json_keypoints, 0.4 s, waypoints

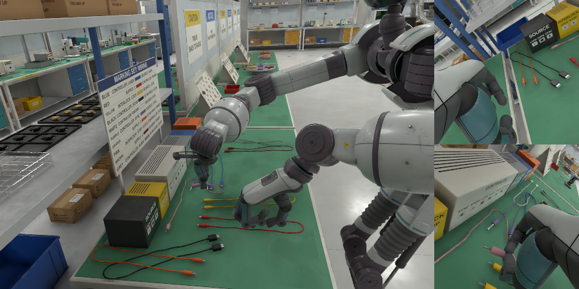R 710 134 78, 0 1 -100, 23 -97 -1, 0, tips 24 47 133, 28 67 135, 9 56 79. L 491 494 188, 1 1 -100, -99 -17 -1, 10, tips 24 -37 133, 26 -80 136, 9 -54 93. Base. Camera 488 1093 675, 15 -90 -40, -99 -14 -5
{"right": {"points": [710.2, 132.8, 198.2, 707.7, 143.6, 78.3, 712.3, 124.1, 78.2], "thumb": [24.1, 46.9, 133.0], "index": [27.5, 66.7, 135.5], "middle": [8.8, 55.6, 79.5]}, "left": {"points": [489.5, 493.5, 307.9, 475.7, 491.6, 187.8, 505.3, 496.6, 188.1], "thumb": [24.0, -36.5, 133.1], "index": [26.3, -79.5, 135.6], "middle": [8.7, -54.4, 93.2]}, "base": [0.0, 0.0, 0.000]}

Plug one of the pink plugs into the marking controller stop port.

{"right": {"points": [710.7, 79.7, 182.8, 710.3, 89.7, 62.8, 707.3, 69.9, 62.9], "thumb": [24.4, 50.1, 131.9], "index": [28.5, 63.7, 133.5], "middle": [8.8, 54.9, 83.8]}, "left": {"points": [489.5, 493.4, 308.3, 475.7, 491.6, 188.2, 505.2, 496.6, 188.5], "thumb": [23.8, -36.4, 133.2], "index": [26.1, -80.0, 135.5], "middle": [8.2, -54.4, 93.2]}}
